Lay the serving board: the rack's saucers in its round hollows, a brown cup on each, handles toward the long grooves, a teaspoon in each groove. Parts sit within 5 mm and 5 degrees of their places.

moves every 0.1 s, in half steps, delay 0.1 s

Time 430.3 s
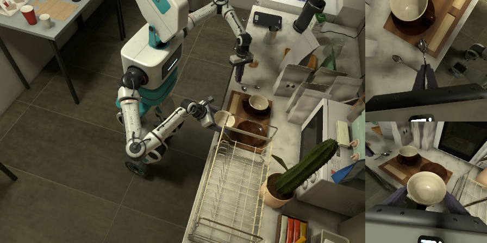C555 R573790448575566512515501401105e468762391 L601802532507598481405501469006e570729615

R604502493499522494500 L478500454498538500500
R601506488499524494500 L484502448500536500500
R599512484500526496500e579508551 L491504441500536500500
R593518483500526496500e571506552 L494510436498536500500
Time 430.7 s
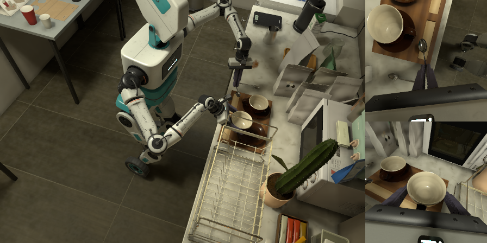C555 R596791447577563498498500400105e489767401 L597801522502598480400501497006e575728608

R567522486500520496500e547508541 L500516434498536500500
R539524491500514498500e525510527 L502524437498534502500
R517516492 L504526453498524500500
R503506496500502498500 L505524473498514500500
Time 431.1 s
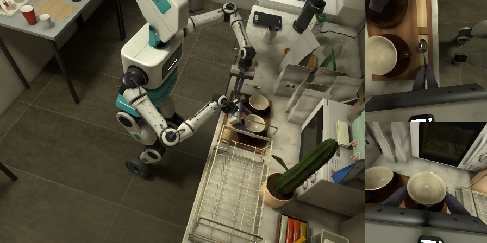C555 R612796445577562486482500402105e501768410 L596805508495598480403500525006e581728593

L503512490
L500504496500502500500
R500498500
hold
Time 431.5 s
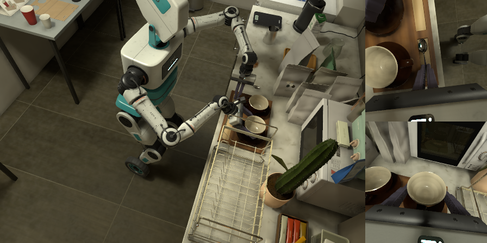C555 R612797445578561485481500402105e501769410 L597809504493598480405500531006e583730589

R500502500 L500498502
R498518500500498502500
R498536502500496502500 L500500500
R498536500 L500510502500500498500
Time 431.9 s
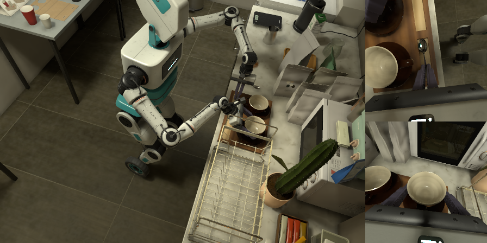C555 R612798445577562485482500402105e500769410 L597808504493598480405500531006e583730589

R498524500 L498518502500498498500
R500512500 L498516502
R500506500500500500516 L500510502
L500506502
